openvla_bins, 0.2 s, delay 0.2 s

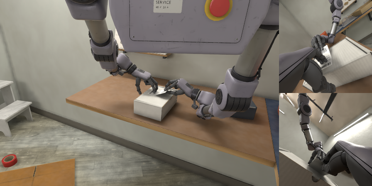R 148 -16 1031, -78 19 60, -36 -92 -18, 0, tips 15 38 125, 21 50 126, 5 53 125, -12 42 57, -28 39 52. L 44 -9 1087, 25 91 34, -92 11 37, 73, tips 15 -3 124, 24 -89 126, 5 -92 125, -11 -40 66, -27 -38 60. Base. Camera 1350, 2 -91 -42

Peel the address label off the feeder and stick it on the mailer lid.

136 130 124 128 128 128 52 129 121 128 129 135 127 128 132 128 128 127 131 128 127 131 128 128 128 128 128 128 161 128 128 128 128 128 128 128 128 128 128 128 128 128 128 128 128 128 128
